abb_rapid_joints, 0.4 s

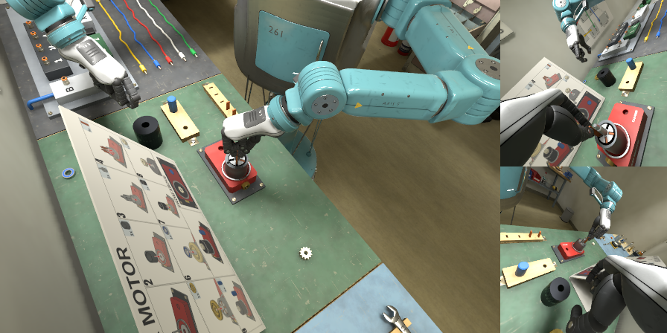R joints 97 50 -71 79 113 -81 -50, 558 -243 142, 0 0 -100, 17 99 0, 31, tips 16 15 108, 16 79 109, 6 43 74. L joints 104 34 -89 97 90 -49 5, 550 33 121, 5 -9 -99, -50 86 -10, 0, tips 15 -39 124, 17 -52 126, 6 -44 63. Torso joints 238. Base. Camera 879 171 621, -52 -17 -84, -42 91 8
T_ROB_R: MoveAbsJ [96.5,49.5,-71.2,79.1,112.9,-80.9,-50.5], vmax, fine, tool0;
T_ROB_R: g_MoveTo 31.4;
T_ROB_R: Set_thumb [15.8,14.8,108.2];
T_ROB_R: Set_index [15.6,79.3,108.5];
T_ROB_R: Set_middle [6.1,43.2,74.2];
T_ROB_L: MoveAbsJ [104.1,33.8,-89.2,97.4,90.0,-49.4,4.8], vmax, fine, tool0;
T_ROB_L: g_MoveTo 0.0;
T_ROB_L: Set_thumb [15.2,-39.1,124.2];
T_ROB_L: Set_index [17.0,-52.1,125.5];
T_ROB_L: Set_middle [6.4,-43.9,63.0];
Set_torso [238.0];
Set_base [0.0,0.0,0.0];

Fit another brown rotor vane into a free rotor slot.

T_ROB_R: g_MoveTo 31.7;
T_ROB_R: Set_thumb [15.5,14.8,108.1];
T_ROB_R: Set_index [15.1,79.3,108.3];
T_ROB_R: Set_middle [6.2,43.2,74.4];
T_ROB_L: MoveAbsJ [103.2,33.7,-89.8,97.7,88.4,-48.7,5.5], vmax, fine, tool0;
T_ROB_L: g_MoveTo 0.4;
T_ROB_L: Set_thumb [16.1,-48.6,121.3];
T_ROB_L: Set_index [18.4,-42.6,122.0];
T_ROB_L: Set_middle [6.4,-43.9,62.8];
Set_base [0.1,0.1,0.0];
